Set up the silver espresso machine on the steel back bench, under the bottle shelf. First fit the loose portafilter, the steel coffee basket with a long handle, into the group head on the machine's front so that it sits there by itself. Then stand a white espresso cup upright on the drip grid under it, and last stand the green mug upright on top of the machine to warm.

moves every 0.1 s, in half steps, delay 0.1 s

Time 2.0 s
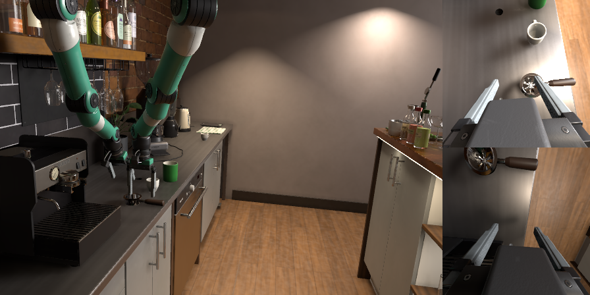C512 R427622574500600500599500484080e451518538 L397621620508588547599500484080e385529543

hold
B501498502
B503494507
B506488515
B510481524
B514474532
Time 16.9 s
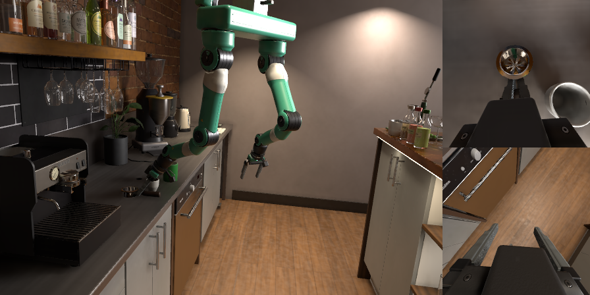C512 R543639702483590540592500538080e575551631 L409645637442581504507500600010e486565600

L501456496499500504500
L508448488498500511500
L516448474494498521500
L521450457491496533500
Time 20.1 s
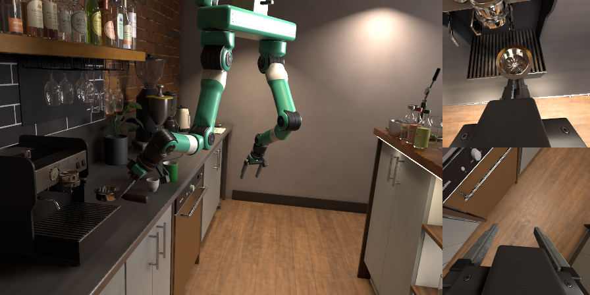C512 R543639702483590540592500539080e575551631 L418605523440579509516501599010e482561570

L499486472
hold
L500496497501500501500
hold
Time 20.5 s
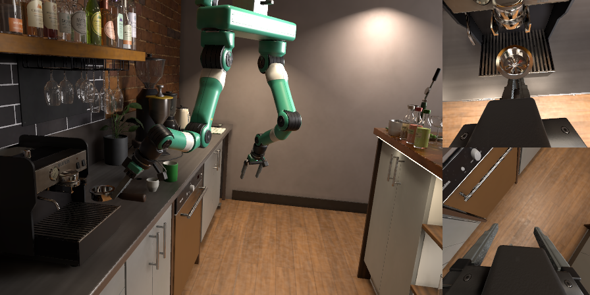C512 R543639702483590540592500539080e575551631 L418602516442581508514500599010e479558564

hold
hold
L486498500500502500500
L472500501
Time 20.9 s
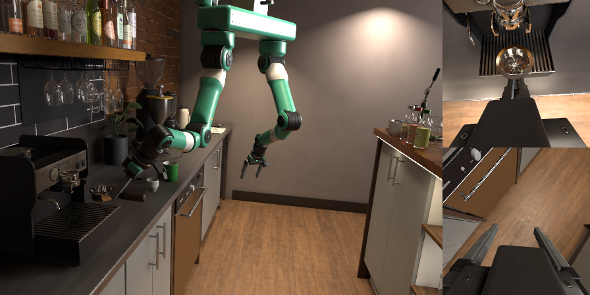C512 R543639702483590540592500538080e575551631 L418602516442581509514500599010e479558564

L459498503
L452498504500502503500
L454496506
L456496506
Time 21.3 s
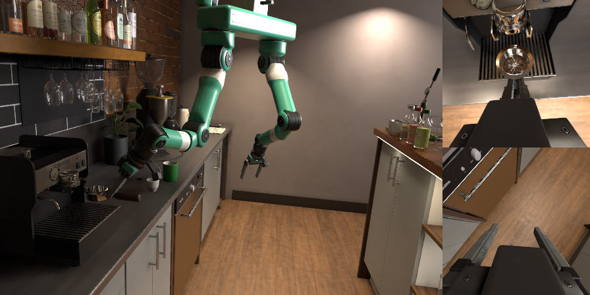C512 R543639702483590540592500539080e575551631 L412602516442581509515500599010e476557562

L465494505
L475490504
L483488501
L487488502
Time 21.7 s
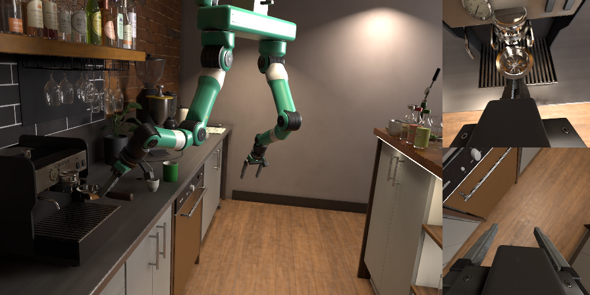C512 R543639702483590540592500539080e575551631 L407601517442581509516500599010e474556562

L485490502
L477494504
L469496504
L462498506
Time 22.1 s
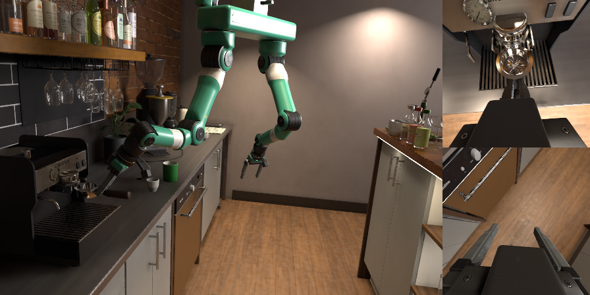C512 R543639702483590540592500539080e575551631 L404601517442581509516500599011e472555561

L458498507
L458498507
L470498505
hold
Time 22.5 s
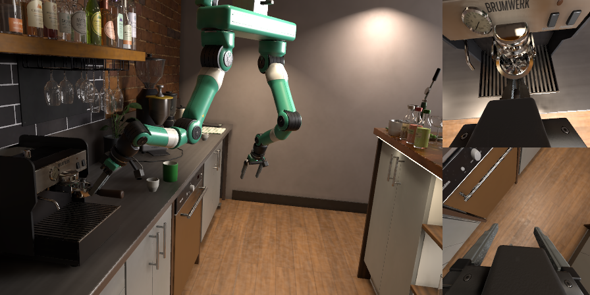C512 R543639702483590540592500539080e575551631 L399601518442581509516500599010e470554561

hold
L497498500
hold
hold
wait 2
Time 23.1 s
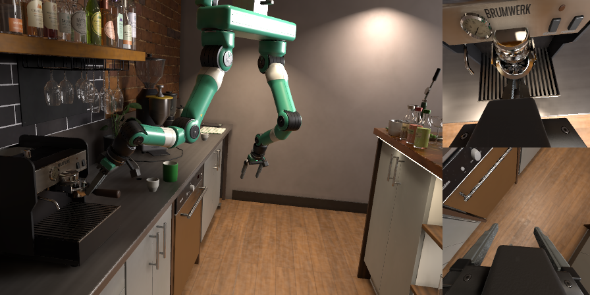C512 R543639702483590540592500538080e575551631 L397601519442581509516500599010e469553560

L489498500
L477500504
L465500505
L459500506500500500500
L462498506
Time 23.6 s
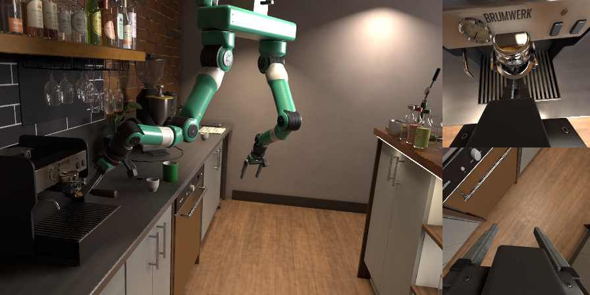C512 R543639702483590540592500539080e575551631 L393601519442581509516500599011e466552560

L469498504
L479498502
L487500502500500500518
hold
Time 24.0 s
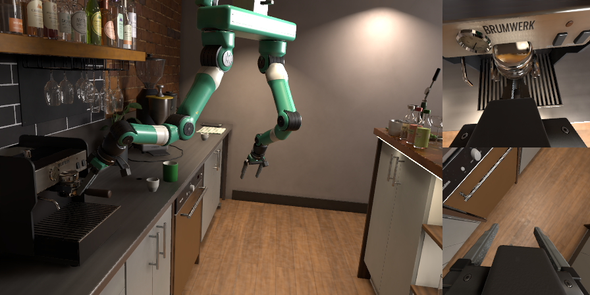C512 R543639702483590540592500539080e575551631 L389601520442581509516500599010e464551559

L496500502
hold
hold
hold
L515482498
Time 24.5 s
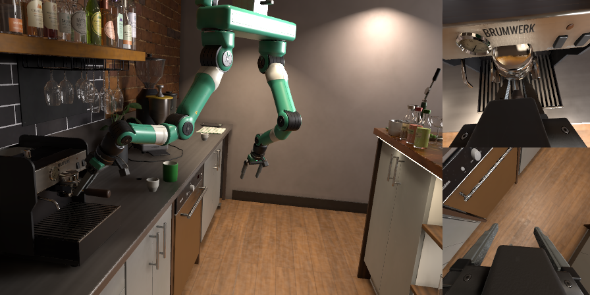C512 R543639702483590540592500538080e575551631 L388601520442581509516500599028e463550559

L530462495
L545444493
L549436497501502501500
L550440519503508506500
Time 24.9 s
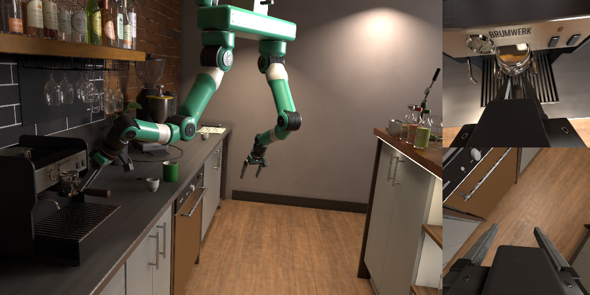C512 R543639702483590540592500538080e575551631 L392596519442581509516500599028e465551559

L550452549505518510500
L548474589508528515500
L545494622509536519540
L542516643511538521540
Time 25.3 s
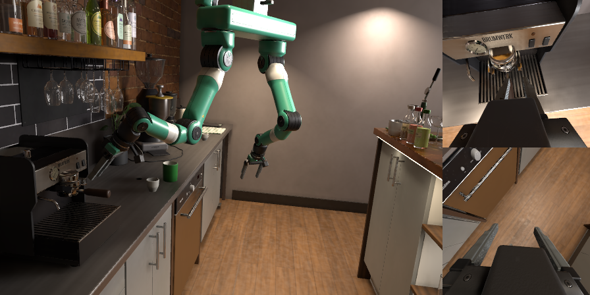C512 R543639702483590540592500538080e575551631 L400589527439578516524499597028e471555562

L538532653512538519540
L535546656513536518540
L531554655513532515528
L529560653513530515500
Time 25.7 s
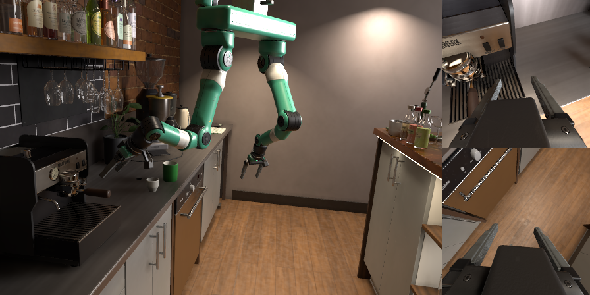C512 R543639702483590540592500538080e575551631 L406594552436569534544497590080e481563577

L526562651513528515500
L528564649513528515500
L526562648512526514500
L529562648512526514500
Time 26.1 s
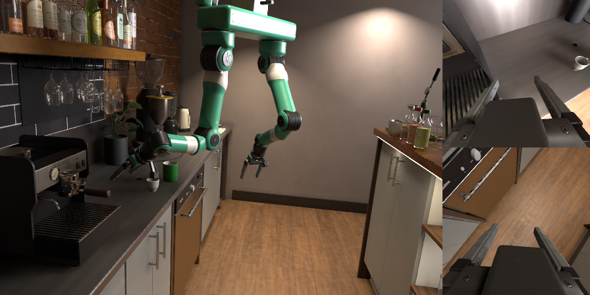C512 R543639702483590540592500538080e575551631 L410604575437561548557495582080e489565589

L529560648512524514500
L533560649512526514500
L536558649512526514500
L539556649509526514500
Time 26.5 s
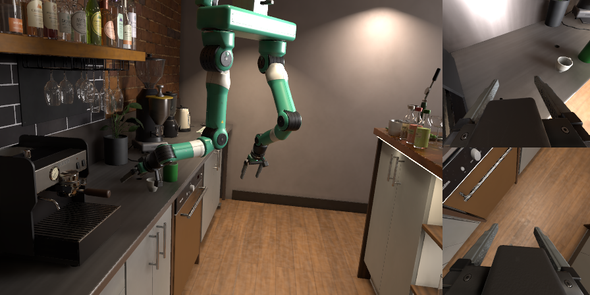C512 R543639702483590540592500538080e575551631 L414613598440554559568495573080e497566597

L543554647509526514500
L546554647508526512500
L552554644509526511500
L553552640507528510500
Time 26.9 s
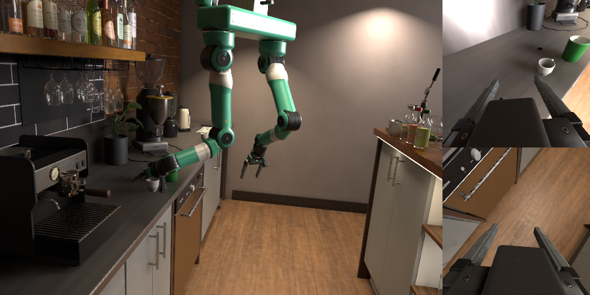C512 R543639702483590540592500538080e575551631 L420621620445547569578497563080e503565599

L557552632506528508500
L552544614504524507500
L543536592503520506500
L529522560
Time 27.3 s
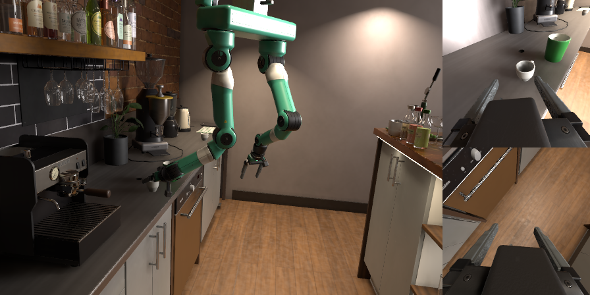C512 R543639702483590540592500538080e575551631 L428629639453543577585499552080e505565595

hold
hold
L502502504500502500500
hold
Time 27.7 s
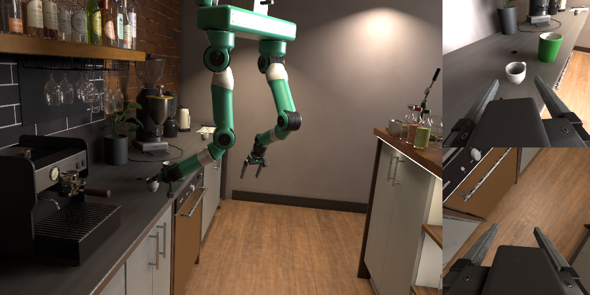C512 R543639702483590540592500538080e575551631 L430630643455542579587500550080e504565594

hold
L491510516
L481520532
L471530549
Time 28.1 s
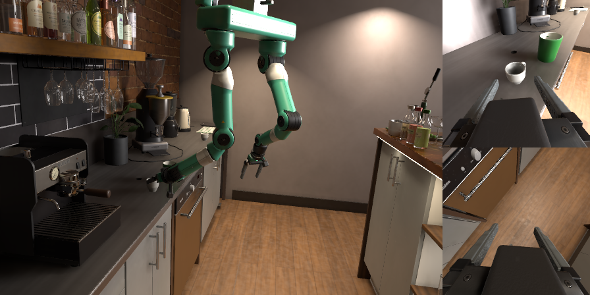C512 R543639702483590540592500539080e575551631 L429631644455542579587500549080e502565594

L465534558
L467532556
L471530552
L476526543
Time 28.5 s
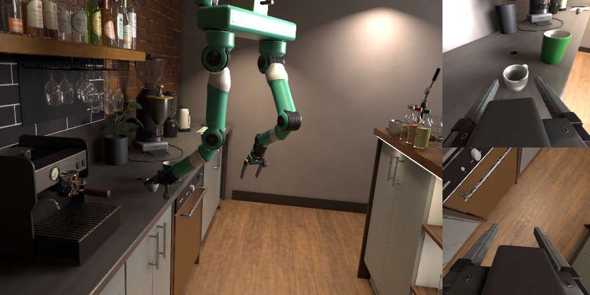C512 R543639702483590540592500539080e575551631 L424636653455542579587500549080e492566594

L480522536
L487514523
hold
hold
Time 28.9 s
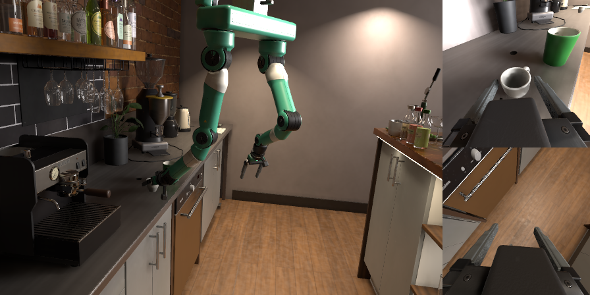C512 R543639702483590540592500539080e575551631 L421639657455542579587500549080e485565596

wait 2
L499500501499500501460
L499500501499500501460
L500500500500500500460
L500500500500500500460
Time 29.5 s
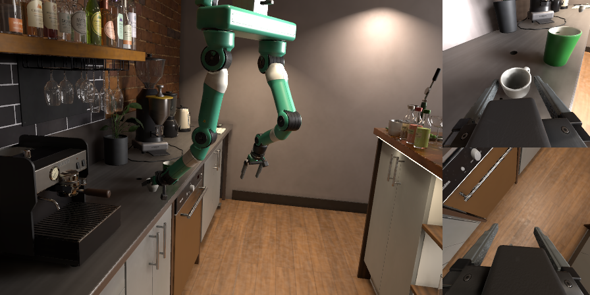C512 R543639702483590540592500538080e575551631 L421639658455542579587500549065e485565597

L501500499500500500460
L500500500500500500490
L500498500500500500490
L500486500500500500490
L500472500
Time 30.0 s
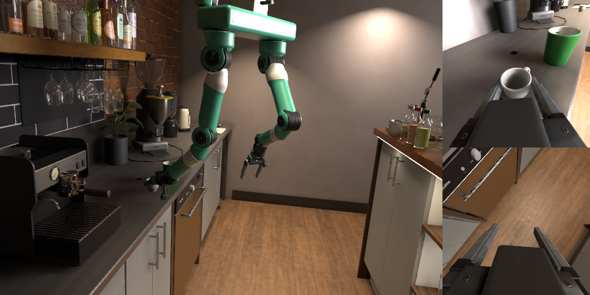C512 R543639702483590540592500538080e575551631 L421639658455542579587500549060e485565596

L501462490500494500500
L501458479500488503500
L507464454502476504500
L513470433503466506500
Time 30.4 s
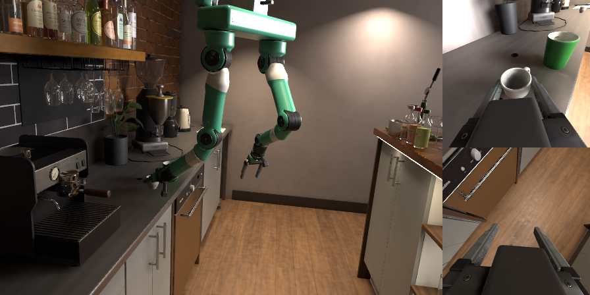C512 R543639702483590540592500538080e575551631 L421634656453542577585501552060e494566594

L521478413506456505500
L528486403509450505500
L529492399509448505500
L530498397507448504500
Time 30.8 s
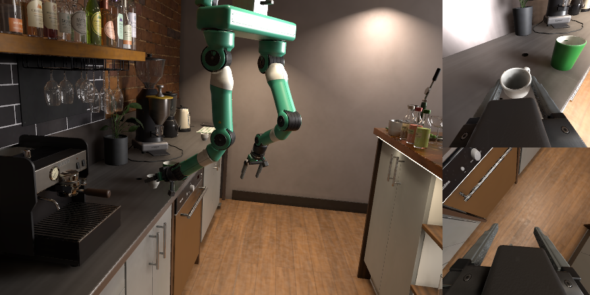C512 R543639702483590540592500538080e575551631 L424630644436539566572501569060e508564590

L523502399506450503500
L519504400504450501500
L511504403501452501500
L504504405500454500500
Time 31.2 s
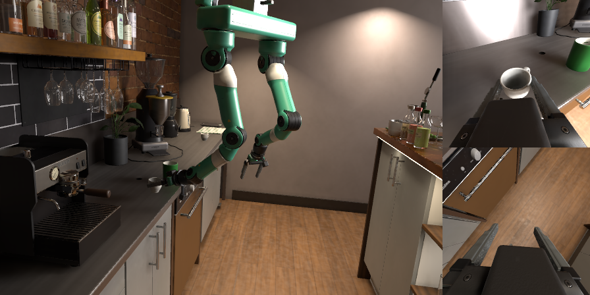C512 R543639702483590540592500538080e575551631 L428630631422536551554499584060e515562588

L495502405499454501500e518492484
L490502406497454500500e512494484
L485500404497452500500e507496484
L481498403497452497500e505496488
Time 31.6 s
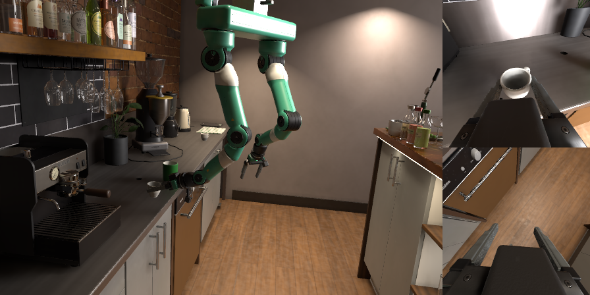C512 R543639702483590540592500539080e575551631 L428631615411536528530500595060e519561585

L478494403497452497500e503498491
L474490405497452497500e500500497
L470484406498450496500e497502500
L466480408498448496500
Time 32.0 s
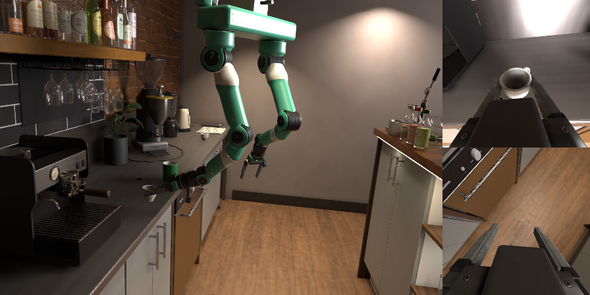C512 R543639702483590540592500539080e575551631 L425630601407537506506500600060e520560585

L457470408501448496500
L450462410501446496500
L442452407503446497500
L433442405503444500500
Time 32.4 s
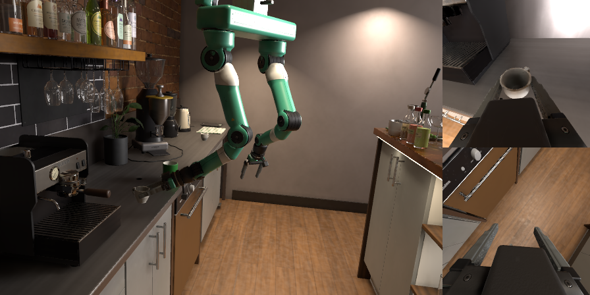C512 R543639702483590540592500539080e575551631 L419625587410539481479500598060e518561587

L430440396501446501500
L427438388500446503500
L428444378497446503500
L432452368496444502500
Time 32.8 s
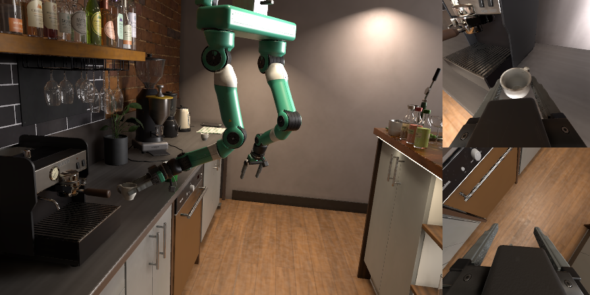C512 R543639702483590540592500539080e575551631 L409617571419539457453499588060e511563592

L436466364499446499500
L443478362500448497500
L453492377504456496500
L465500399504466496500
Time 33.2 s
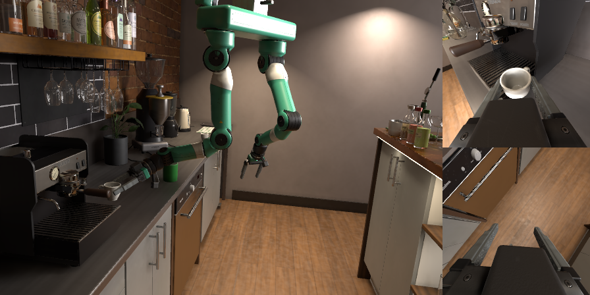C512 R543639702483590540592500539080e575551631 L401612554432539439433500574060e499565594

L478504433504478496500
hold
hold
hold
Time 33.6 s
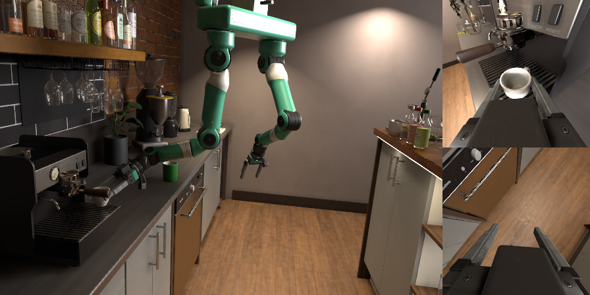C512 R543639702483590540592500539080e575551631 L396612541442542430423500564060e488565593

hold
hold
L485500481
L469502463
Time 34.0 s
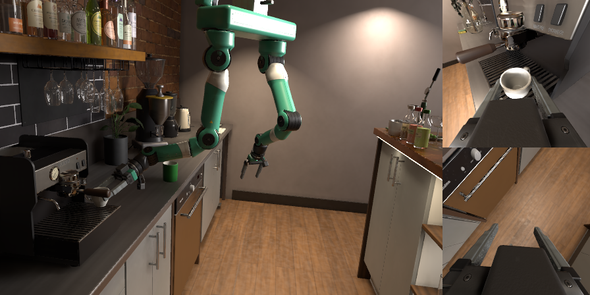C512 R543639702483590540592500538080e575551631 L396613541443542430422500563060e488565593

L451502441
L441502428
L436502422
L436502422
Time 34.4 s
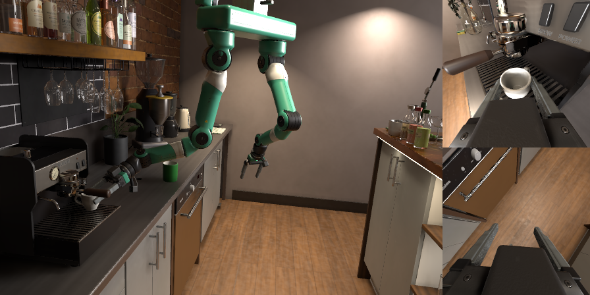C512 R543639702483590540592500539080e575551631 L389613532443542430422500563060e481564591

L445504433
L457506446
L470512461
L481514474
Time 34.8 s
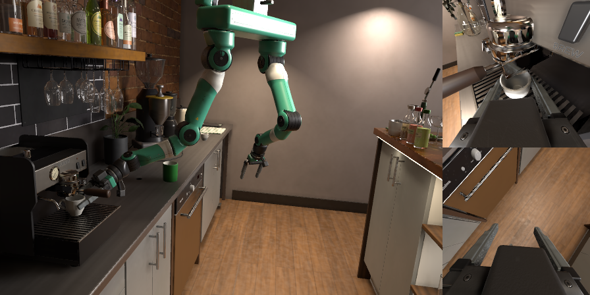C512 R543639702483590540592500539080e575551631 L381614522443542430422500563060e469561585

L487512485
hold
hold
hold
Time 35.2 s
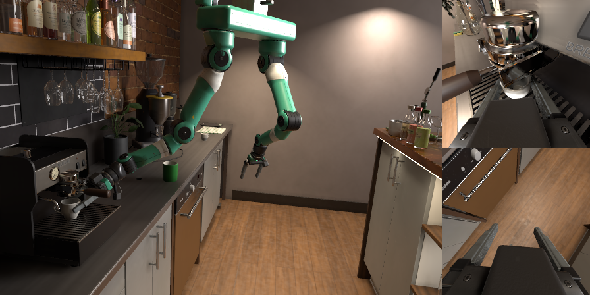C512 R543639702483590540592500539080e575551631 L379615519443542430422500563060e463558582

hold
L500500500
hold
hold
L500500500500500500517
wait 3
